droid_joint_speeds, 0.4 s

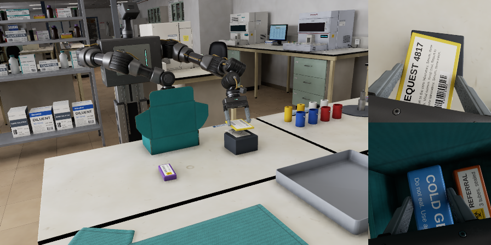R joints 90 -17 -118 68 -62 -16 -3, 587 84 59, 43 1 -90, 1 -100 -1, 58. L joints 70 30 -52 52 -69 -32 -96, 754 340 120, 46 -6 -88, -14 -99 -1, 89. Torso joints 751. Base. Camera 1954 -398 587, -89 34 -31, 37 93 -6

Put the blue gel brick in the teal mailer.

[-0.23, -0.01, 0.03, -0.23, 0.06, -0.12, -0.22, 0.38, -0.20, 0.51, -0.11, 1.05, -0.21, 0.43, 0.02, 0.23, 0.001, 0.000, 0.000, 0.000]
